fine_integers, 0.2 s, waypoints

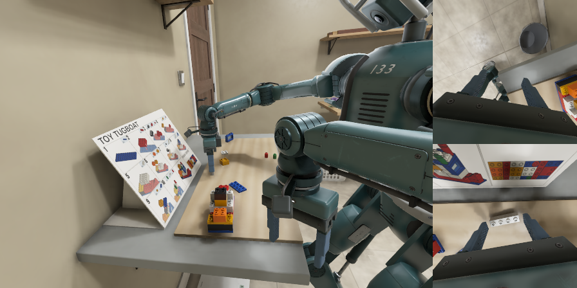R 543 -222 43, 1 0 -100, 11 -99 0, 76. L 341 254 93, 0 1 -100, 74 -67 -1, 76. Base. Camera 437 571 401, 9 -94 -32, -99 -7 -7
54274,-22247,4345,31353,1780,99,7552,34056,25422,9257,-28610,-12682,-56,7552,0,0,0

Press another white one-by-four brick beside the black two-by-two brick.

54285,-22292,3184,31356,1773,100,7551,34052,25423,9258,-28611,-12682,-56,7552,0,-2,0
